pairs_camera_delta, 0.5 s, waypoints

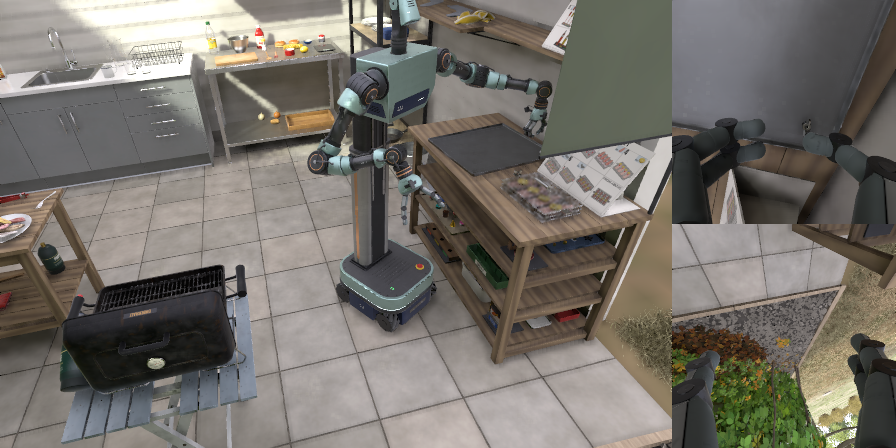R 322 -44 1586, 44 89 13, 90 -44 -2, 126, tips 0 -75 146, 12 74 147, -12 74 147. L 1004 -449 2169, 6 81 59, 88 -32 35, 32, tips 0 25 129, 12 -24 130, -12 -24 130. Base. Camera 1870, -6 -81 -58

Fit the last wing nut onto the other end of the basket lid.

R: position x=-1 y=+2 z=-1 rotation rx=+0.2 ry=+0.0 rz=-0.1 thumb thumb_x=+0 thumb_y=+0 thumb_z=+0 index index_x=+0 index_y=+0 index_z=+0 middle middle_x=+0 middle_y=+0 middle_z=+0 | L: position x=-1 y=+0 z=-3 rotation rx=+0.2 ry=+0.0 rz=-0.1 grip=-1 thumb thumb_x=+0 thumb_y=+0 thumb_z=+1 index index_x=+0 index_y=-1 index_z=+0 middle middle_x=+0 middle_y=+1 middle_z=+0 | base forward=-22 left=+40 turn_left=-3.7
